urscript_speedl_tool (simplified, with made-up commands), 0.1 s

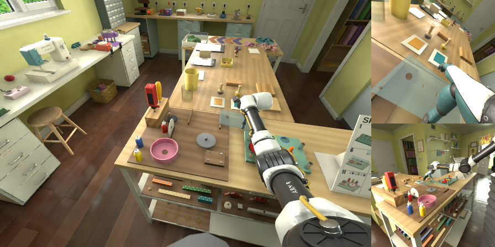R 309 589 663, -10 99 1, 21 1 98, 96, tips 15 -34 108, 21 128 109, 4 128 111, -13 129 106, -30 124 85. Base. Head -23 42. Camera 617, 0 69 73, 100 0 0

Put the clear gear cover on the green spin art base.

speedl(in_tool([-0.002, 0.000, 0.050, 0.00, 0.00, 0.00]), a=5)
rq_move(0)
set_thumb([0.000, 0.000, 0.000])
set_index([0.000, 0.000, 0.000])
set_middle([0.000, 0.000, 0.000])
set_ring([0.000, 0.000, 0.000])
set_little([0.000, 0.000, 0.000])
set_base([0.000, 0.000, 0.00])
set_head([0.00, 0.00])
